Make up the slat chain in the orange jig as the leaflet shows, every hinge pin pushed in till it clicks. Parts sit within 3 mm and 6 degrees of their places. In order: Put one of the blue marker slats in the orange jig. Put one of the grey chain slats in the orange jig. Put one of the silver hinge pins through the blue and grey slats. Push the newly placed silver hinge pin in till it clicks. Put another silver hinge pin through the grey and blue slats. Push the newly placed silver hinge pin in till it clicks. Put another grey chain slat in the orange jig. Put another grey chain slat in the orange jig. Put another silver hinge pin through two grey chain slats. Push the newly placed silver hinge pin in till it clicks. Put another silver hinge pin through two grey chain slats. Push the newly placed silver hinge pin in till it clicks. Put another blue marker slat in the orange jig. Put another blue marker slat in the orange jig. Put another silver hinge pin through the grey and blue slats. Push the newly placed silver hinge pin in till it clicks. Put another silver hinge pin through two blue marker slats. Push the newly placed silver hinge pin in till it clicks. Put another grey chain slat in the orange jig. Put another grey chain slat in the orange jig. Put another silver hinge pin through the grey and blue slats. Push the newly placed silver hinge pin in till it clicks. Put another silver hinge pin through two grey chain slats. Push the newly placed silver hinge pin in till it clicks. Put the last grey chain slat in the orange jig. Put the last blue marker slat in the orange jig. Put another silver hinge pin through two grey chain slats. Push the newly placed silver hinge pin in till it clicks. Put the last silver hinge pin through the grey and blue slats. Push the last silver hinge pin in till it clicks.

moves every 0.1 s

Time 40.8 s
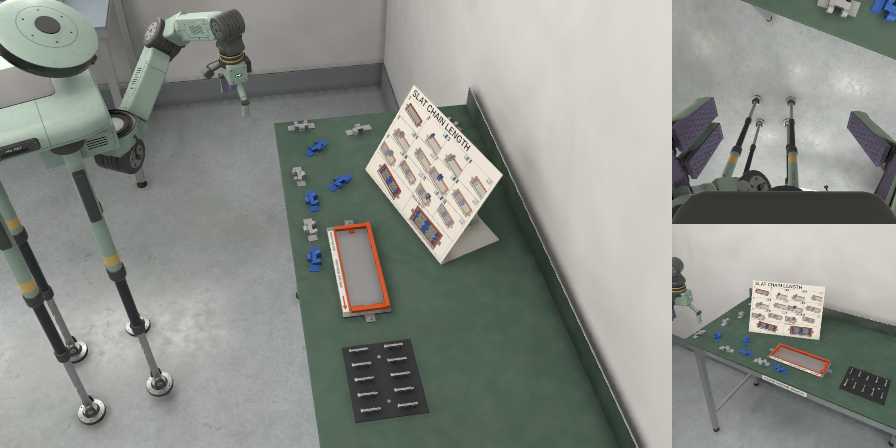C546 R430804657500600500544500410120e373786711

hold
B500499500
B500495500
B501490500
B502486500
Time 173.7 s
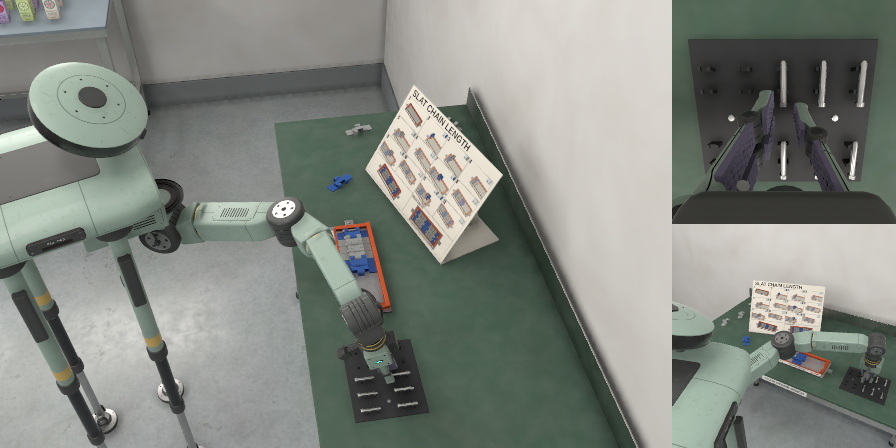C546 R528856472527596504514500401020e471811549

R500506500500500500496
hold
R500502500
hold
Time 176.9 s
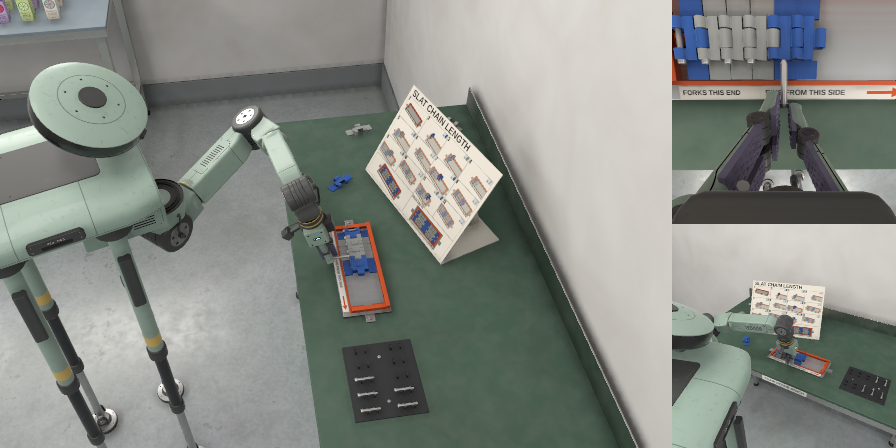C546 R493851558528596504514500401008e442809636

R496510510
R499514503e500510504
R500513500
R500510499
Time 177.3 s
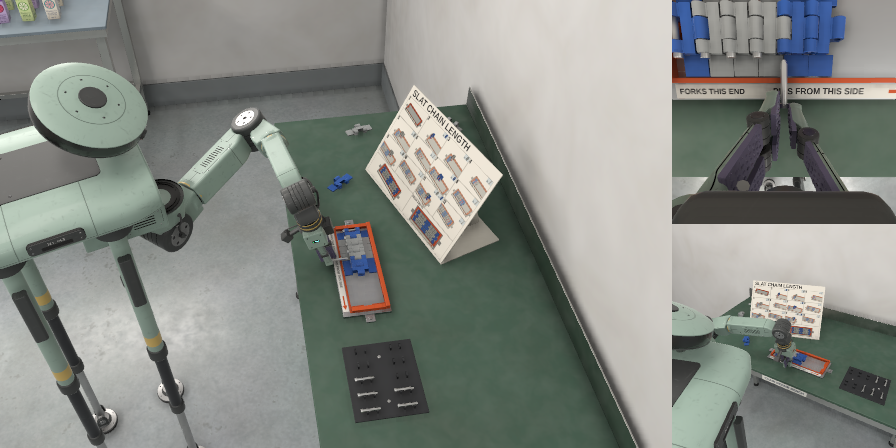C546 R493857559527596504514500401008e441813638

hold
R500501500
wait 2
R501500500
R503500501
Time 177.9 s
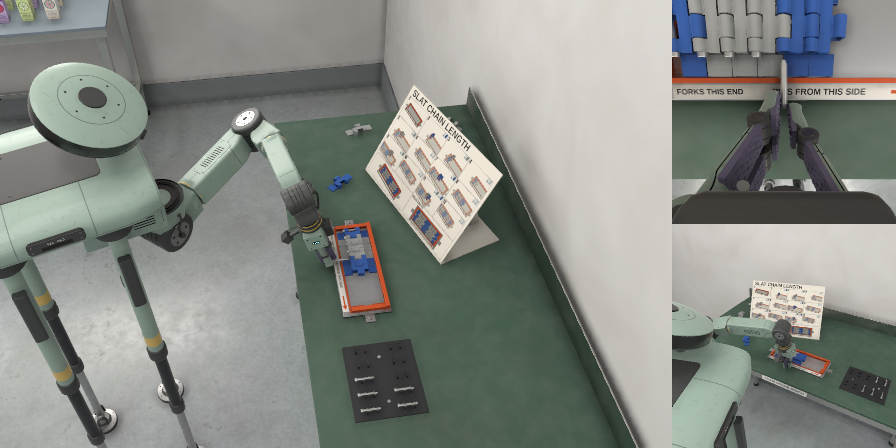C546 R493857559527596504514500401008e441813638

R505500501
R505500501
R505500500
R505500500
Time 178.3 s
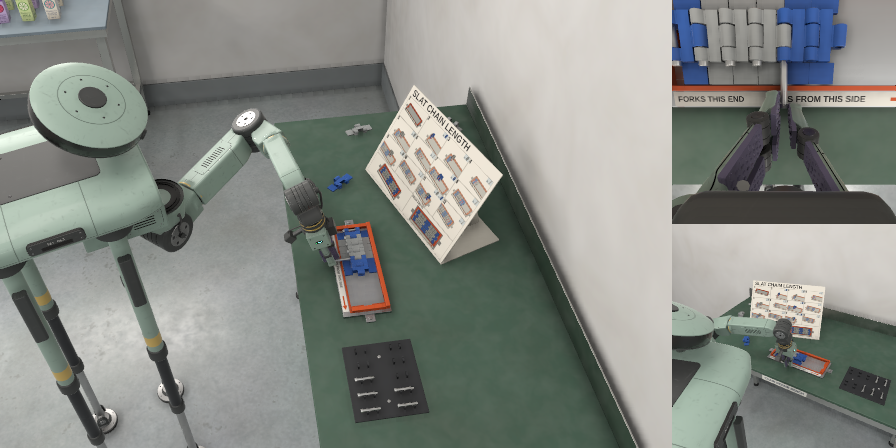C546 R495857559527596504514500401008e442813638

R506500501
R506499501
R505499501
R505500501
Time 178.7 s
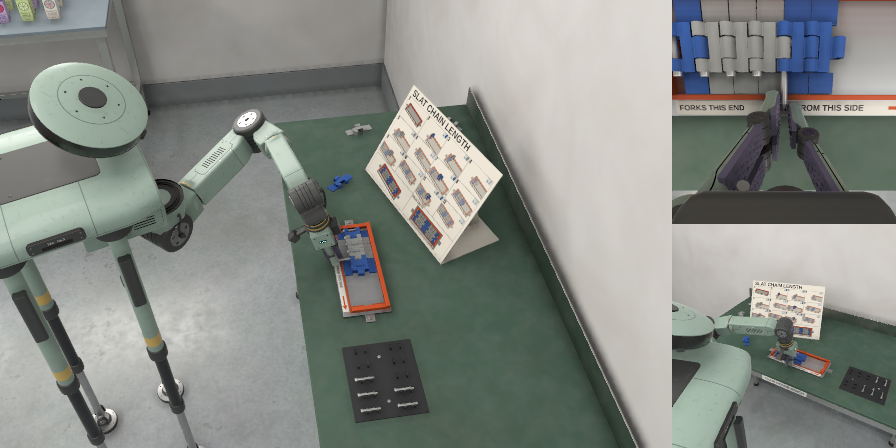C546 R497857560527596504514500401008e442813638

R506500501
R506500501
hold
hold
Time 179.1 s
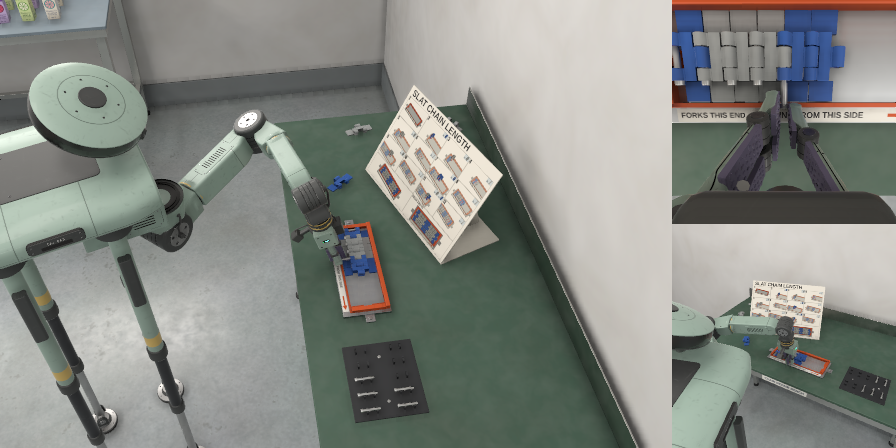C546 R499857560527596504514500401008e443813637

hold
R502500500500500499510
R502500500500500499506
R500501500500500500500
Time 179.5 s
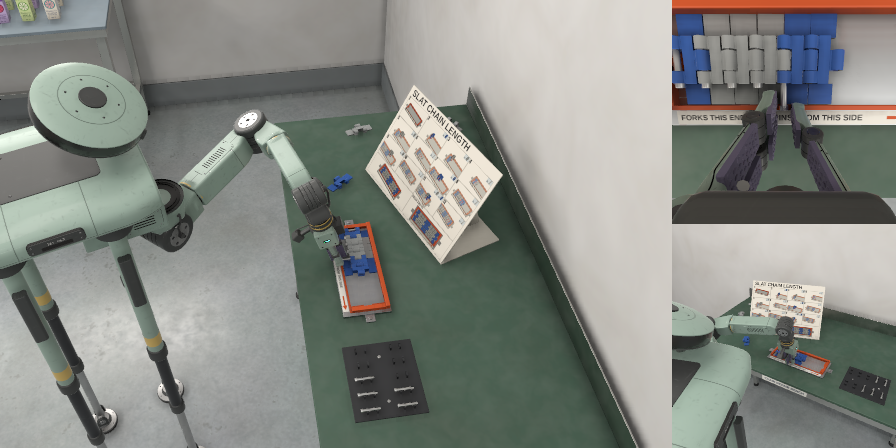C546 R500857560528596504514500401014e443813637

hold
R494500499499500504500
R485500498498500511500
R485499494498500517500
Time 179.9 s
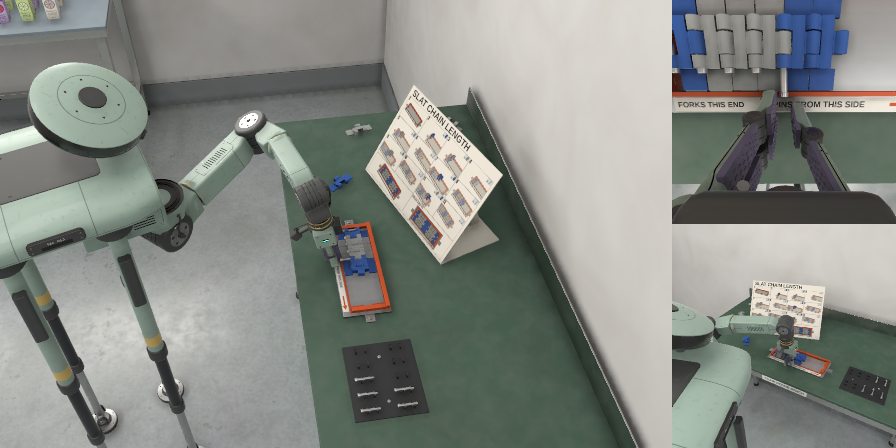C546 R495857559517598502514500401014e443814637

R495498489498500519500
R504498489498500515500
R508499496499500507500e509496490
R511499501e501489495
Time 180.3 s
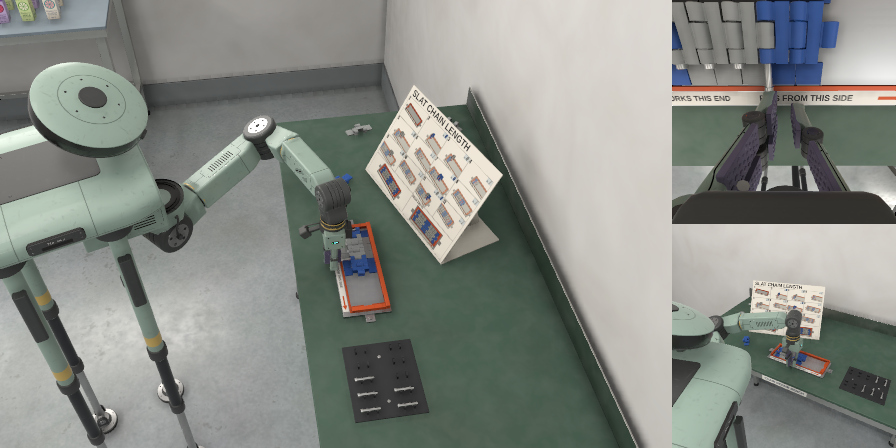C546 R497856556499600500514500401014e449814631

R515500503e499488496
R517501503e501494496
R516501504
R511500503
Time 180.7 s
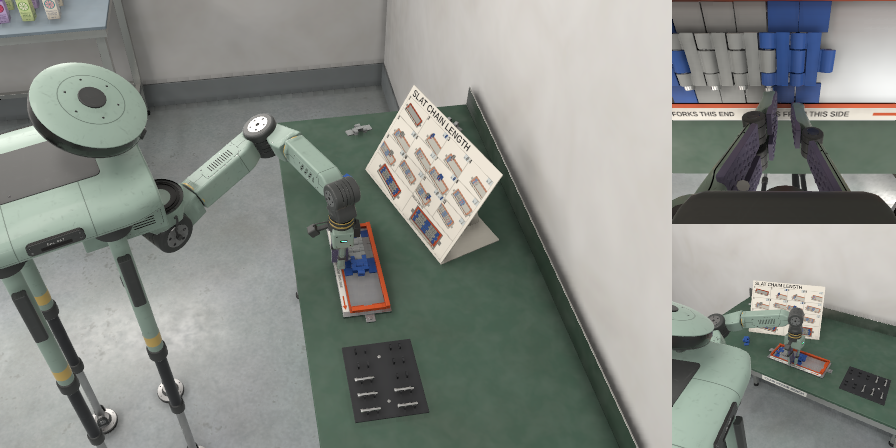C546 R502856557498600500514500401014e450811629

R507500502
hold
hold
R500499501
R496494498
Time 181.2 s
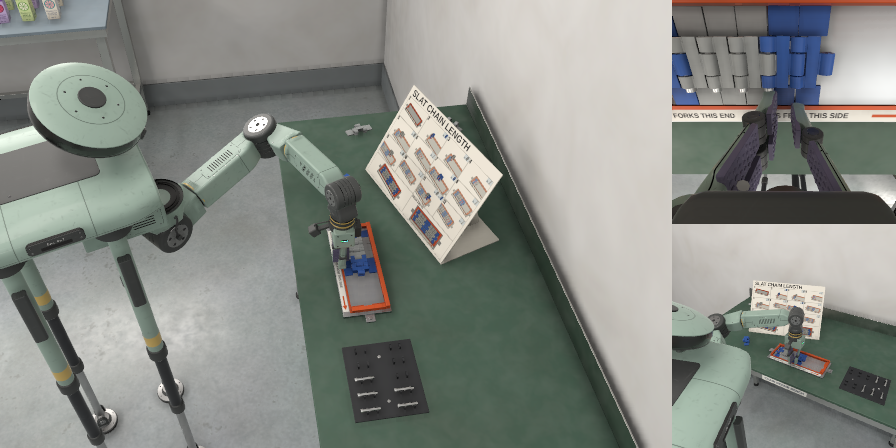C546 R502856557499600500514500401014e450810629

R496483491500500498500
R499475482500500498506
R502480467501500497500
R504490453501500495500
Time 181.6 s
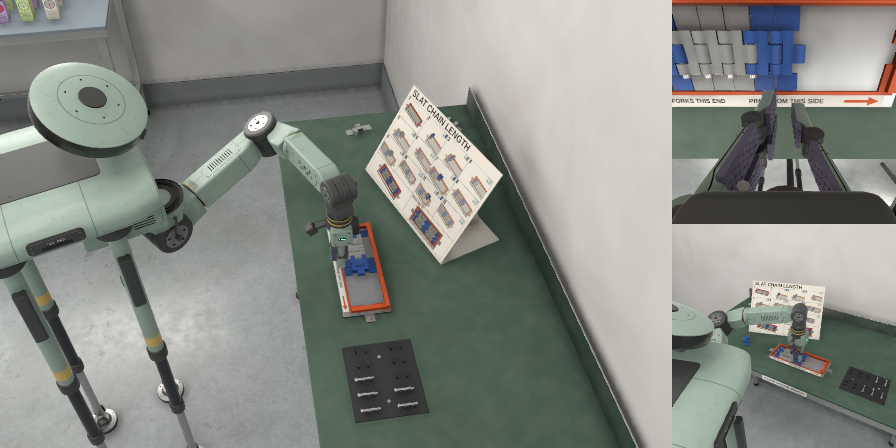C546 R501848549502600500515500401018e453805623

R505497442501500494500
R505499436500500494500
R505500434500500494500
R505500435501500494500
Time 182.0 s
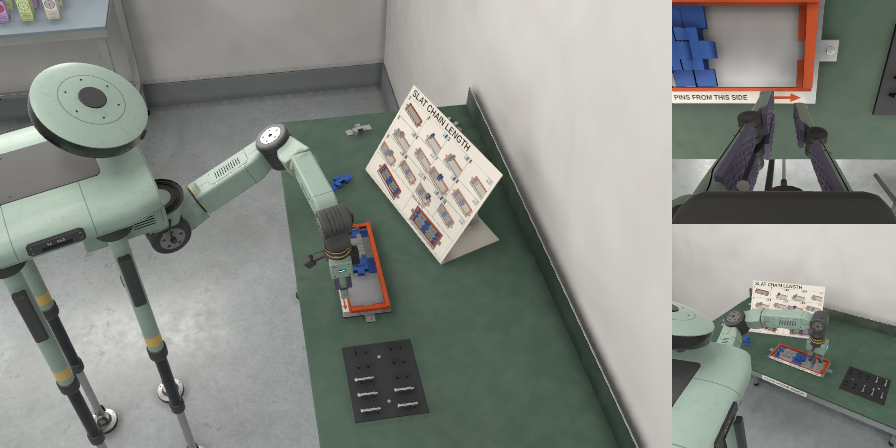C546 R503847523510599502515500401020e462801604

R505500434501500493500
R505500435500500493500e517505443
R505500433500500493500e515510440
R505502434500500494500e509507439
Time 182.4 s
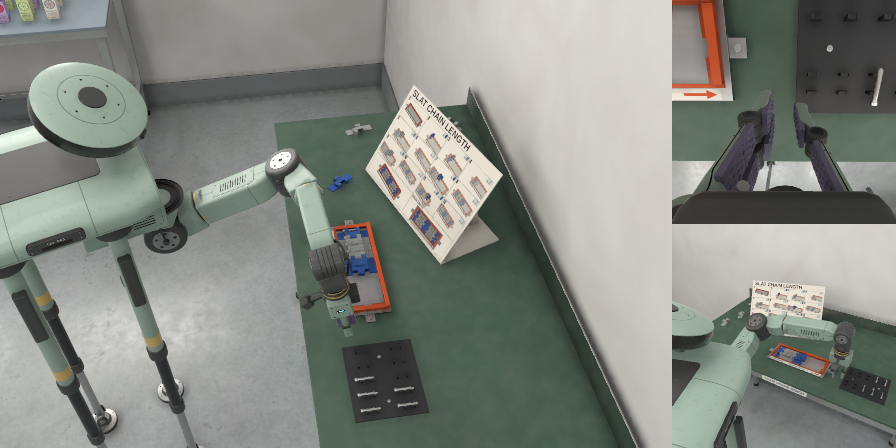C546 R505847495519598503515501401020e469802578

R504504439500500494500
R504507447500501494500
R504513461500501495500
R503518475500500497500
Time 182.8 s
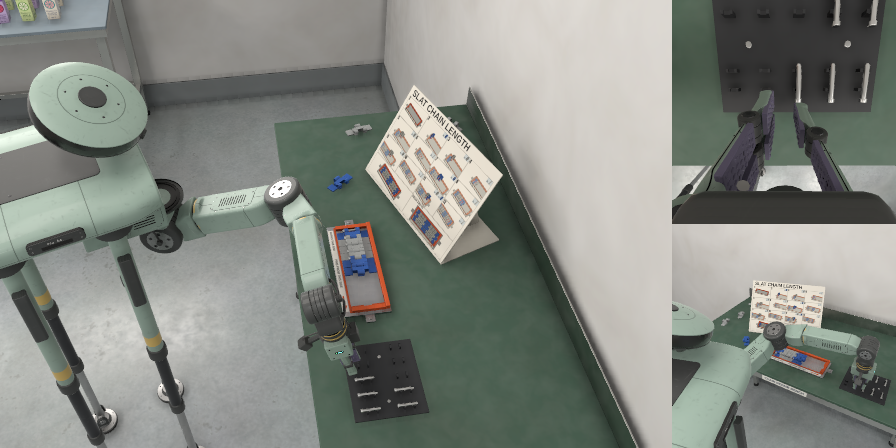C546 R506850472526596504514501401020e469803556

R502518489
R501514497
R500507501
hold
